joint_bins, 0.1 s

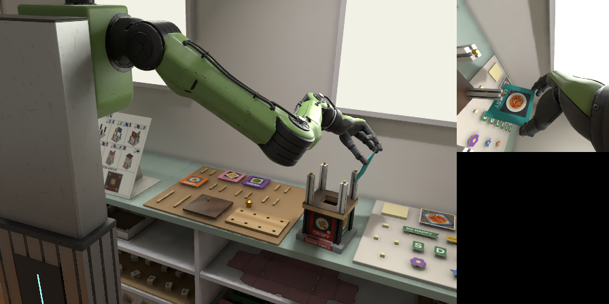R joints -2 59 98 -69 18, 455 -613 273, -14 -74 -66, 96 -26 9, 80, tips 15 -1 124, 24 96 125, 6 91 125, -10 41 59. Torso joints 781. Base. Camera -708 -660 685, 87 35 -35, 38 -92 1

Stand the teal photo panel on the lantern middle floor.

131 125 135 120 125 172 128 128 128 128 128 128 128 128 128 128 128 128 128 128 128 128
